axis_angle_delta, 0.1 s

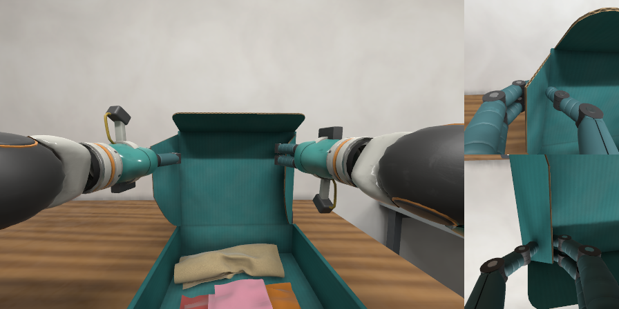R 548 -130 1082, 99 13 0, -13 99 2, 8, tips 0 -13 145, 12 12 146, -12 13 146. L 548 150 1075, 99 -13 0, -13 -99 0, 9, tips 0 14 146, 12 -12 146, -12 -12 146. Base. Head 0 4. Camera 200 0 1104, 100 0 -7, 0 -100 0

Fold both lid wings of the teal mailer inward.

right position: 0.0 0.2 0.0; rotation: -0.08 -0.21 0.97 0.4; gripper: 0.0; thumb: 0.0 0.5 -0.2; index: 0.0 0.0 0.0; middle: 0.0 -0.1 0.0
left position: 0.0 -0.4 0.1; rotation: -0.59 -0.10 -0.80 0.6; gripper: 0.5; thumb: 0.0 -0.1 0.0; index: 0.0 0.3 -0.1; middle: 0.0 0.6 -0.2
